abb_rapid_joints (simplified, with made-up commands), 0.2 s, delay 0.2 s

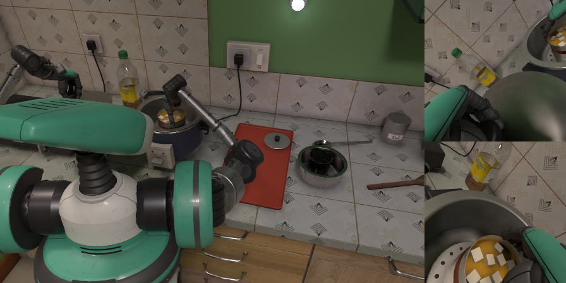R joints 70 28 -48 94 45 -87 33, 595 -86 163, 1 1 -100, 97 24 1, 96, tips 15 -5 125, 21 114 119, 4 114 122, -13 110 119, -27 103 103. L joints 83 52 -41 102 75 -95 15, 525 229 301, 2 3 -100, -91 41 -1, 15, tips 15 -28 124, 21 -58 124, 4 -59 125, -12 -56 121, -27 -57 110. Torso joints 264. Base. Camera -441 -245 879, 78 0 -63, -2 -100 -2
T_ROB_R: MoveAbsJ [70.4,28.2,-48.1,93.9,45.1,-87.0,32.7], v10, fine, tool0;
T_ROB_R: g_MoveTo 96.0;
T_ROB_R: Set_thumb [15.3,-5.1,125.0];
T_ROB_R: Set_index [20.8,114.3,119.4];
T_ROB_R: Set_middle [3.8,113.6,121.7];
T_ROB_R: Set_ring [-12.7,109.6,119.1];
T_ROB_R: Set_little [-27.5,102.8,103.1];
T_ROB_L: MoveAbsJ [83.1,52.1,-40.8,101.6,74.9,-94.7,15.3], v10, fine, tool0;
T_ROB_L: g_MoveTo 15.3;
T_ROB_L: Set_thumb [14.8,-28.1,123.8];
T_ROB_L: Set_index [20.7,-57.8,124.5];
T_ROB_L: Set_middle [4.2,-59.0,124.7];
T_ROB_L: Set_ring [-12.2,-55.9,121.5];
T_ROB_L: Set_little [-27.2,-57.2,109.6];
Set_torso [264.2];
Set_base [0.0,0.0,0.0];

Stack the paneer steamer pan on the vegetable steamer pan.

T_ROB_R: MoveAbsJ [68.7,28.5,-48.6,94.3,44.0,-85.5,33.1], v40, fine, tool0;
T_ROB_R: g_MoveTo 90.7;
T_ROB_R: Set_thumb [15.3,0.9,126.0];
T_ROB_R: Set_index [20.8,110.3,120.4];
T_ROB_R: Set_middle [3.8,111.6,121.7];
T_ROB_R: Set_ring [-12.7,108.5,119.4];
T_ROB_R: Set_little [-27.7,103.6,102.6];
T_ROB_L: MoveAbsJ [83.2,52.1,-40.8,101.6,74.9,-94.8,15.3], v10, fine, tool0;
T_ROB_L: g_MoveTo 0.0;
T_ROB_L: Set_thumb [10.9,-41.2,119.8];
T_ROB_L: Set_index [20.4,-57.6,124.5];
T_ROB_L: Set_middle [4.8,-47.3,118.8];
T_ROB_L: Set_ring [-11.8,-50.0,118.9];
T_ROB_L: Set_little [-27.1,-58.0,109.6];
